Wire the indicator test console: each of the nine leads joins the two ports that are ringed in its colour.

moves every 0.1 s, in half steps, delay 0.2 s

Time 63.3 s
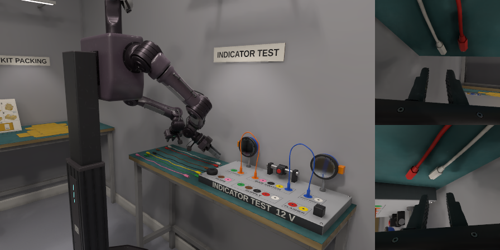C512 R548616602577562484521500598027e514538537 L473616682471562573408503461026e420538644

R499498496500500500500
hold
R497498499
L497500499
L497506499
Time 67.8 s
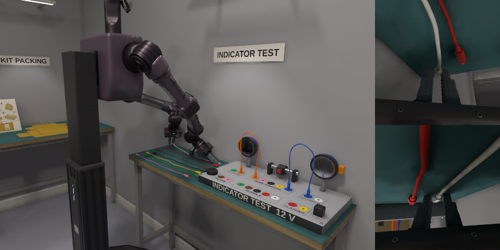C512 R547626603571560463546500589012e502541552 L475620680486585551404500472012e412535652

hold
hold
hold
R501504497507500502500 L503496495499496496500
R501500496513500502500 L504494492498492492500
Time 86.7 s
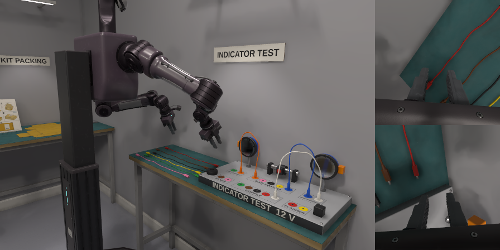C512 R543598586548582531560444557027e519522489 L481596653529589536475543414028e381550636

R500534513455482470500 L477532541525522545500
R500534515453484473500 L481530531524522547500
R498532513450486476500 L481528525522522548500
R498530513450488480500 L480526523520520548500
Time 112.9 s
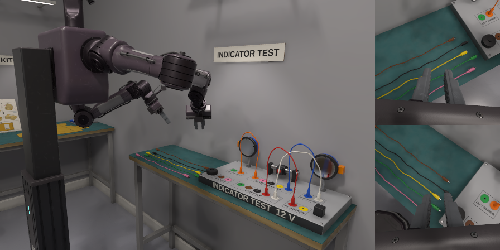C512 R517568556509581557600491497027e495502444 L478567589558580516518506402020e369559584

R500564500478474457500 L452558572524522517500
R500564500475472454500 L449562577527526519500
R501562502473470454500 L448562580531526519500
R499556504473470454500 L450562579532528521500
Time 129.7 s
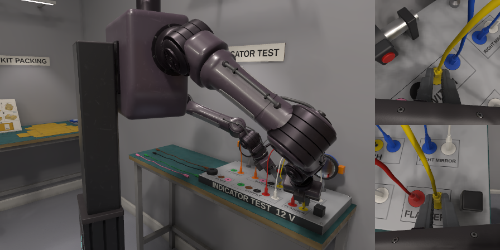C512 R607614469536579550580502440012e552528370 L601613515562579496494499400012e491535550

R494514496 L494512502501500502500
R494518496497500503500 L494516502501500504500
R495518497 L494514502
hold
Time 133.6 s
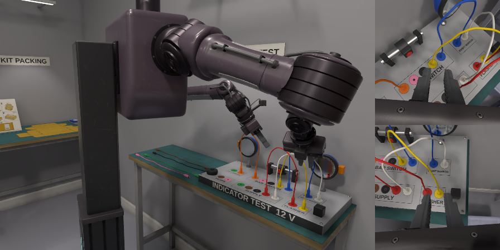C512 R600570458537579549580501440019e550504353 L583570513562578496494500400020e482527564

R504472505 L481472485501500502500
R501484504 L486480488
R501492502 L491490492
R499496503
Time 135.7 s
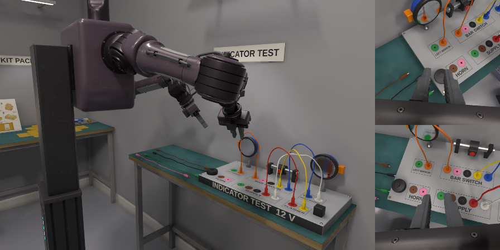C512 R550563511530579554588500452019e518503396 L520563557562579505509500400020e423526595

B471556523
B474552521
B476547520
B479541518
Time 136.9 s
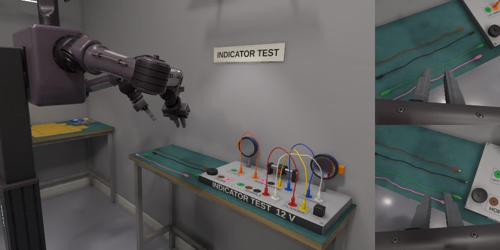C512 R496563552522579558594500465019e478503436 L460563593560579514523500403020e354526618

hold
hold
hold
hold
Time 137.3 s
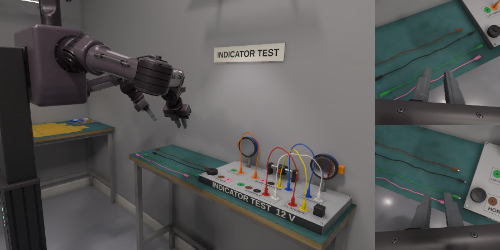C512 R497563551522579558594500465019e478503436 L461563593560579514523500403020e354526618

hold
R499506498497496497503 L493504504504504501503
R497516499495494491504 L485512513509508503504
R497526499491490486500 L476522523514512506500
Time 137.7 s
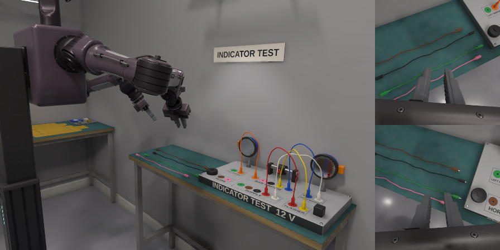C512 R497564551522579557594499466019e478503436 L461564593560579514521501402020e353526619

R499536498488484481507 L468530531520516508506
R503548497483478474500 L463540541528522510500
R504558494479474467500 L458548547535526512500
R504562494475470462500 L454556553540528514500
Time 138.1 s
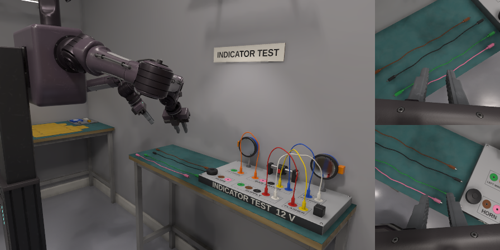C512 R497572551527580553596483478026e478507438 L455570600557580519509518402026e347525621

R504564494473468460500 L453558555545530517500
R503560497470466459500 L453556555548530520500
R503554497470468459500 L456552552549526522503e485474513
R504548499468468460500 L461550548548522526500
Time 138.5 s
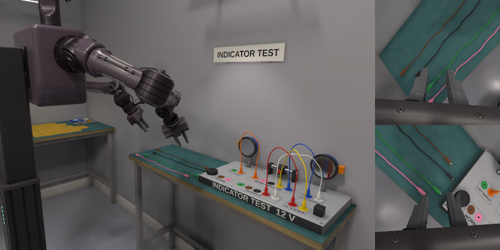C512 R499586550539581544588453507027e478513443 L445583612552578534483548414026e337521623

R503544501466468460500 L466548545547520529500
R504540505462470462500 L470546539543516535500
R502536506461474464500 L471542534540512540500
R501532508458476467500 L476542531534508546500
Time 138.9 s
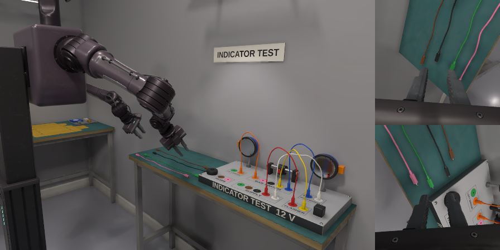C512 R500597550553577535566437541027e479519450 L437594622541574553458567439029e341518625

R501530510453478471500 L479540528529504550500
R502530512450480474500 L481538525523502553500
R502530512448482477500 L480538523518502555500
R504530511446484482500 L479538519512502557500
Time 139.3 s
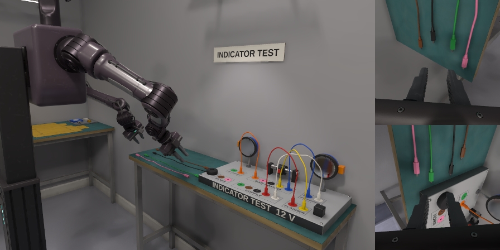C512 R501604553566573518542444572027e480525464 L433603629517571568432558456029e352529617

R502532512445486484500 L481536519508500558500
R500530513448488487500 L484532516503500556500
R502526512453490492500 L485526513501500550500
R501522508460492494500 L487520511500500540500e555500463
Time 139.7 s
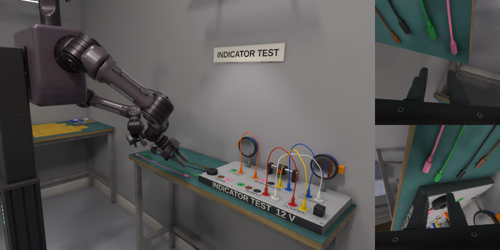C512 R502611556574567497527474593026e474534481 L430612633487568572412526460029e365538604

R500516506469494495500 L488514508500500532500
R499510504478496497500 L489510506501500523500
R499506503487496498500 L493504504500502515500
hold
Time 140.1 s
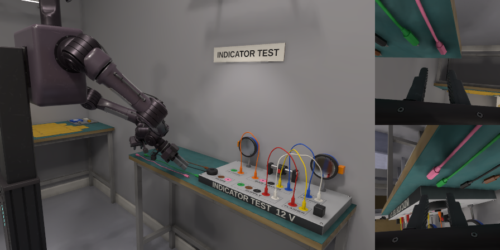C512 R503616558577562485522497598026e468538492 L427616635470562572408502460029e375538597

hold
R499498498500500500500
hold
R498498501 L497500499
L497506499
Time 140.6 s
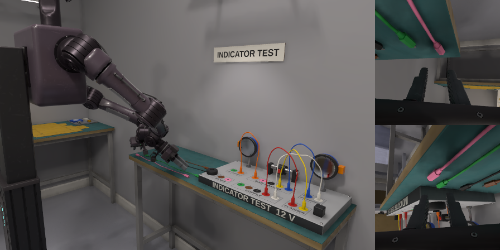C512 R503616557577562484521500598026e468538493 L427616636469562573408500461029e376537597

L499514496
L499526496
L497534499
L497534499
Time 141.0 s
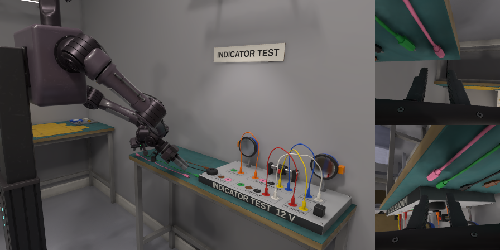C512 R503616558577562484521500598026e468538493 L427619636469562573408500461029e378537596

L497528499
L497518499
L497508499
hold
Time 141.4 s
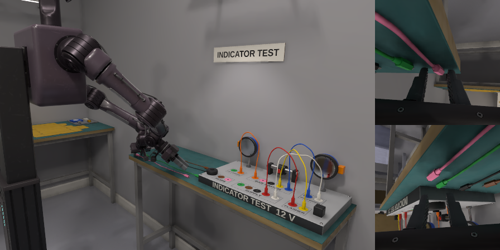C512 R503616558577562484521500598026e468538493 L428626636469561573408500461029e381537593

L497506499497498499471
hold
L497506497497500499500
hold
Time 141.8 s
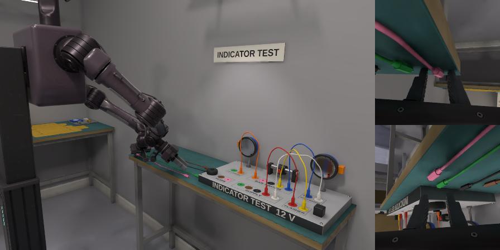C512 R503616558577562484521500598026e468538493 L428626636468561573408500460030e381537592

L496506499
hold
R498498501500502500500 L496502499495500497500
R498500501 L497494499492502496500
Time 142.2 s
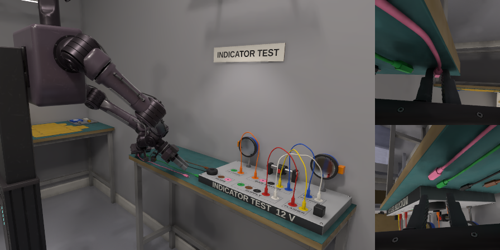C512 R503616558577562484521500598026e468538493 L428626635469561573408500461012e381537592

R497502499500508500500 L499484496486506494500
R499504496499516498500 L502476493475510489500
R498506494499524498500 L503476491469510489500
R498508494500526500500 L503480491467510490500
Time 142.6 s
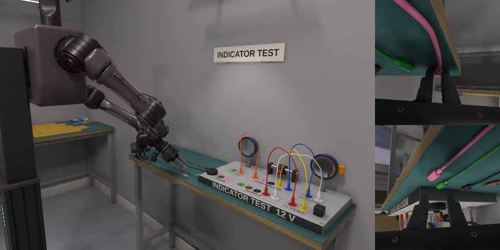C512 R503617558576562480525500597026e466539495 L428624635473568568407500464012e375537599

R501508496500524500500 L504486492472510490500
R499506496500518500500 L503490495481508493500
R499502496500512500500 L503494495491504497500
R498500494
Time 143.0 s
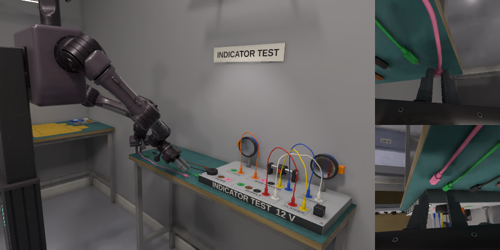C512 R503619557571561466542500591026e461541501 L429621634484583553404500471012e367535606

hold
L497498499500500500500
hold
hold
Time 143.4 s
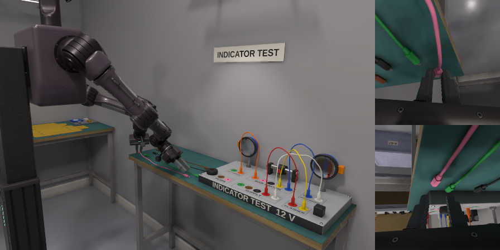C512 R503620557570561464546500589026e460541501 L430620633485585551404500472012e367535607

hold
hold
R501498497
hold
hold
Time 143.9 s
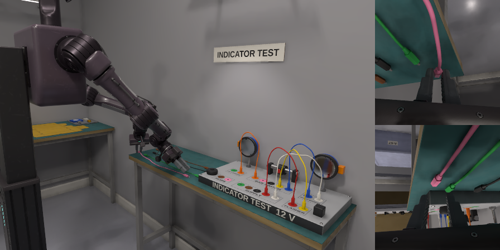C512 R503620557570561464545500589026e460541501 L430621633485585551404500472012e367535607

hold
R496506499
R494516500
R496524499
R496530499502500499500
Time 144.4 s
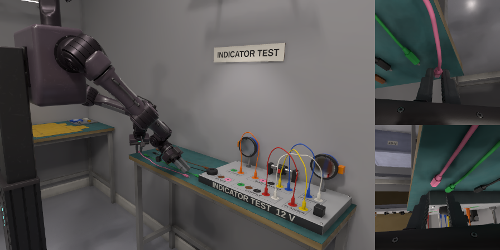C512 R503621557570561464545500589026e459541503 L430621633485585551404500472012e367535607

R497522499
R499512498
hold
hold
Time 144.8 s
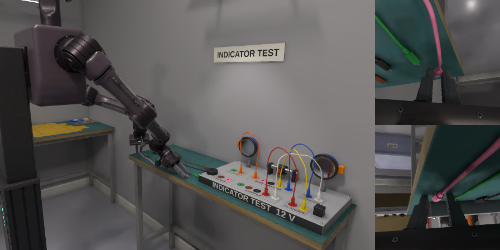C512 R503626557570561464546500589027e458541505 L430621633485585551404500472012e367535607

R497504499501500502473
hold
hold
L499498498
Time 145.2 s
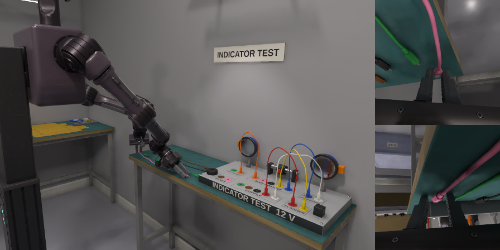C512 R503626557570561464546500589027e457541506 L430621633485585551404500472012e367535607

R499504496
hold
hold
hold
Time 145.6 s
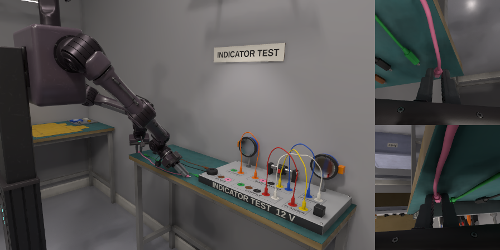C512 R503626557570561464546500589011e457541506 L430621633485585551404500472012e367535607

hold
R499502496506500500500 L501496496499496496500
R498498494514500498500 L504494492498494492500
R497490490522502497500 L506490487496490487500
R496482487528504497500 L508486480493484479500
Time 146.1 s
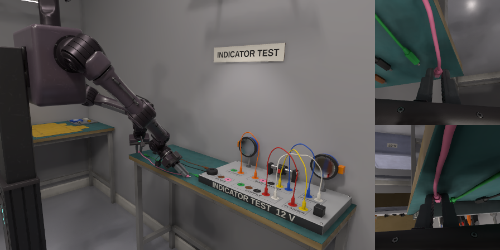C512 R503626557571562465546497589011e459541503 L430620633486585550405502470012e366535607

R495474485539504496500 L508482474491480471500
R493468485547506495500 L514478470491476467500
R493464483553508496500 L519476467490472461500
R494462483556508499500 L522472464487468458500
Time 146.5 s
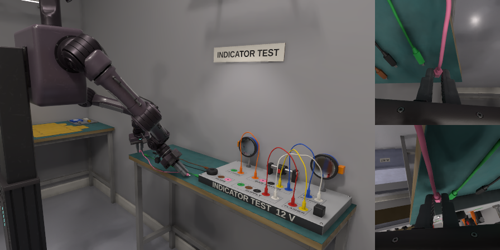C512 R502622555572567480548474584011e467540487 L432617629496590544411517458012e359537608

R496460482558508503500 L523468461487468458500
R496456482559510506500 L526464458487468458500
R496454482558510511500e536436430 L527458453487468458500
R498454482556512518500e525440429 L526454450487468458500
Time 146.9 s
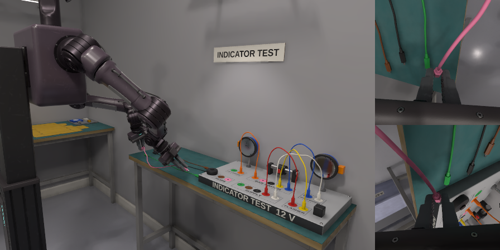C512 R501614551571570505553442562012e477530469 L438611621514592537432536436012e349540608

R499452484554514523500 L528450445487468460500
R500448487550516526500 L532444442486470463500e484512490
R503444489545518530500 L532438437483472466500e496516482
R503442491543520535500 L532436435482472470500e507524468
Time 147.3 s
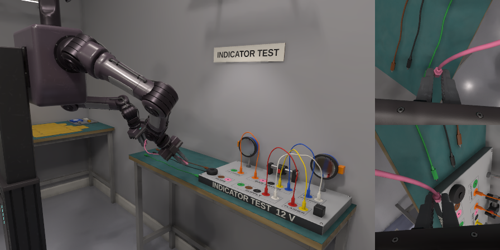C512 R501603548562573529567432528012e480519451 L445601609534588534463545419012e343543606

R503438495539524538500 L531432433479472475500e516534453
R502434499536526539500 L531430433477474476500e525538440
R499428504532530542500 L529428434474472477500e531542425
R496422508531532543500 L526430437472472479500
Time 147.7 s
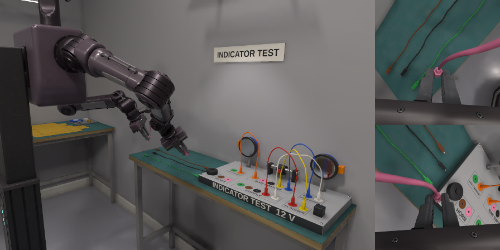C512 R502590546548576543586449495012e478510440 L452586595546584530492537408012e345550596

R497424509525530538500 L523434442470474480500
R497430509522528535500 L521440449473476481500
R495438512520526529500 L517450461476480485500
R495448510514520523500 L512462471481484487500
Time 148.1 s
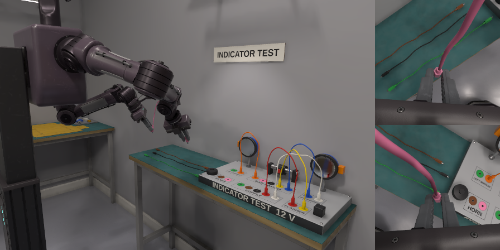C512 R502576547536579550592476470012e478505437 L458573583553582523513519403012e350557582

R495462510509514516500 L508472479486488490500
R496474508507510510500 L504482486491492492500
R497486503 L500492494
hold
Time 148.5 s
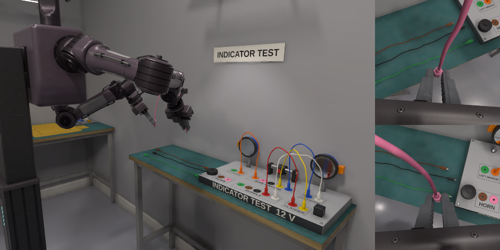C512 R501564550530579554588499453012e479503437 L462564576558579518528501404012e353559573

R496498501 L497498499500500500500
hold
hold
B504494497
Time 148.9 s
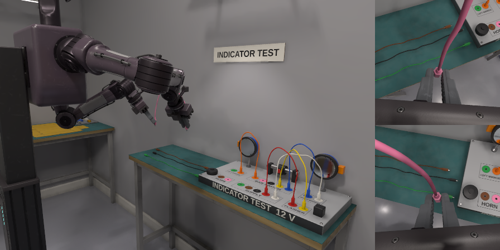C512 R501563550529579554588500452012e479503437 L462563575559579518529500404012e354559573

B511485493
B519474488
B525464484
B530456480
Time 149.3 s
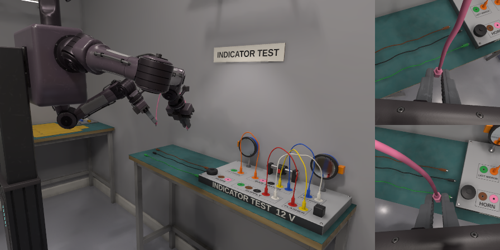C512 R505562547531578554587499451012e485503433 L466563573560579517527500404012e362558572

B534452478
B535450477
B535450477
B533452478
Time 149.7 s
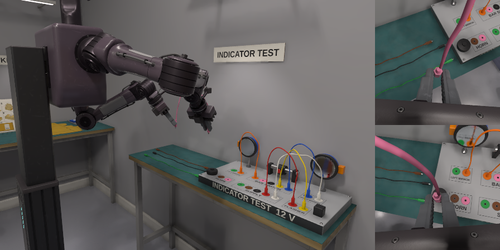C512 R533563533533579552584500446012e504503420 L496563561560579513521500402012e392558567

R492496501 B529457480
B524465483
B518474488
B512484493
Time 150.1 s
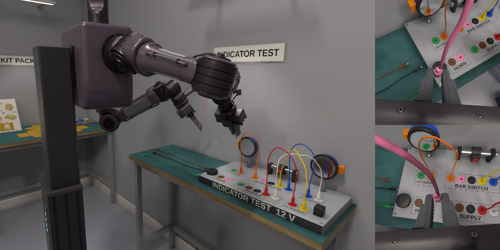C512 R559564516537579550580500441012e521502406 L524564547560579509515500401012e417559560

hold
hold
hold
hold
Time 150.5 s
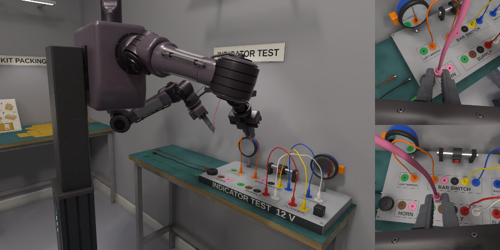C512 R566563511538579549579500439012e525503404 L531564543561579508513500401012e423559558

hold
hold
hold
hold
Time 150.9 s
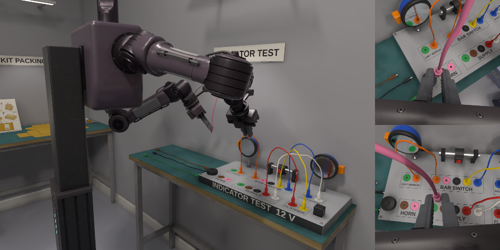C512 R565563512538579549579500439012e525503404 L530563543561579508513500401012e423558558

hold
hold
R498498501 L498498501
hold
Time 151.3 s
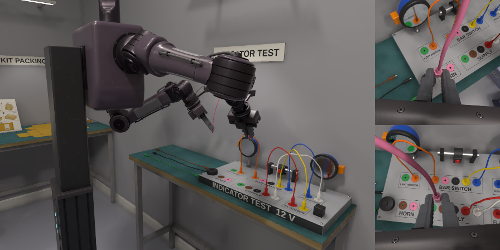C512 R565563512538579549579500439012e525503404 L530563543561579508513500401012e423559558

hold
hold
R496498499
R498500501 L497500497
